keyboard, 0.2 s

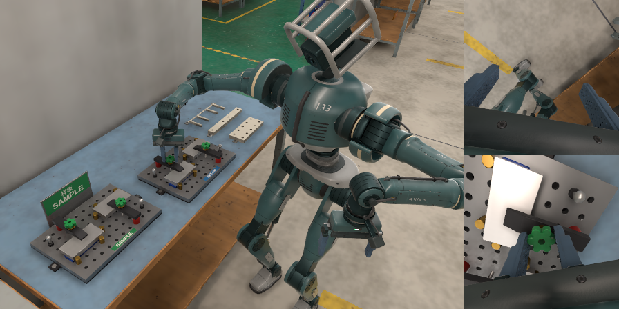R -192 858 1113, 0 100 0, -100 0 -4, 34. L 322 746 612, 0 100 0, -100 0 1, 110. Base. Camera 941, 3 60 80, 100 -5 0

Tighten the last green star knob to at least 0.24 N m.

R> q12 z15
